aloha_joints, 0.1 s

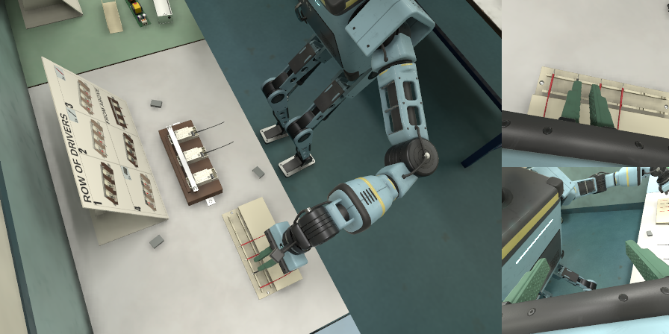R joints 88 30 -26 113 -51 88 -26, 367 -78 348, -44 82 -35, 89 44 -10, 110. L joints 63 69 -28 77 -105 59 -7, 590 594 54, 57 -3 -82, -5 -100 0, 13. Torso joints 382. Base. Camera 772 707 1005, -27 -34 -90, -88 46 9
[1.100, 1.198, -0.494, 1.335, -1.828, 1.021, -0.120, 0.12, 1.543, 0.529, -0.461, 1.967, -0.898, 1.528, -0.456, 1.00, 0.382, 0.000, 0.000, 0.000]

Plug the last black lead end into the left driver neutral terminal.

[1.095, 1.171, -0.499, 1.273, -1.826, 0.990, -0.170, 0.12, 1.543, 0.529, -0.461, 1.967, -0.897, 1.529, -0.457, 1.00, 0.382, 0.000, 0.000, 0.000]
